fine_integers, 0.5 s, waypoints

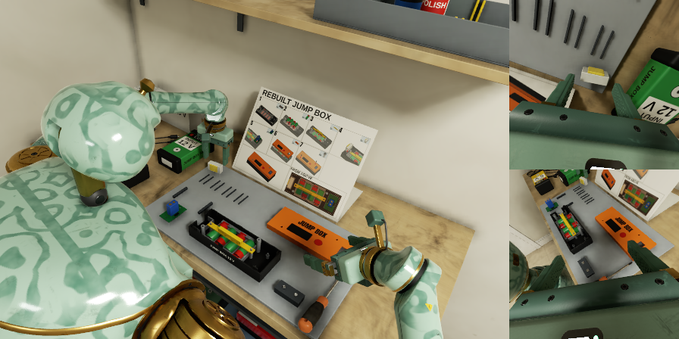R 451 -227 196, 24 78 -58, 95 -30 -1, 110. L 609 327 66, 0 0 -100, -28 96 0, 66. Base. Camera -56 -440 804, 59 52 -61, 69 -72 5
45147,-22739,19634,-19361,-14113,-9883,11000,60913,32684,6551,-4489,31067,57,6610,0,0,0

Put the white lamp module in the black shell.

45163,-22746,19620,-19362,-14111,-9882,11000,60910,32674,4461,-4513,31052,58,6610,6,0,0
